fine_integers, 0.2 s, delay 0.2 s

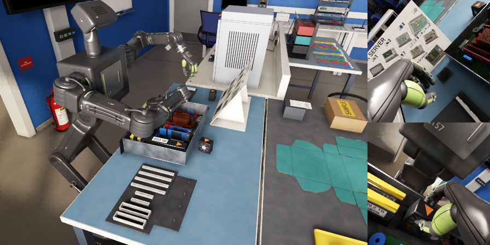R 253 45 91, -31 -6 -95, -95 2 31, 34, tips 15 21 124, 23 70 125, 6 70 125, -10 43 56, -22 42 51. L 350 398 192, 1 0 -100, -96 26 -1, 13, tips 15 -33 125, 24 -61 125, 7 -61 125, -10 -40 66, -22 -39 60. Base. Camera 704 -882 745, -23 80 -56, 95 30 3
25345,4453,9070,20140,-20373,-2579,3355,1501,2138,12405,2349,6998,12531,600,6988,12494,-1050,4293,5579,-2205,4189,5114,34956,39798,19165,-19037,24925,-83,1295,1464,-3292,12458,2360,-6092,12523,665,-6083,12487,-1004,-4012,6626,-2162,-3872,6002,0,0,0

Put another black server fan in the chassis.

25201,4248,8810,20326,-20313,-1932,1866,1618,3785,12017,2261,6159,12357,634,6143,12245,-1071,4324,5551,-2132,4110,5094,34955,39772,19178,-19028,24915,-78,1299,1449,-3301,12459,2366,-6102,12491,668,-6086,12489,-1030,-4052,6537,-2137,-3864,6004,-6,-9,1
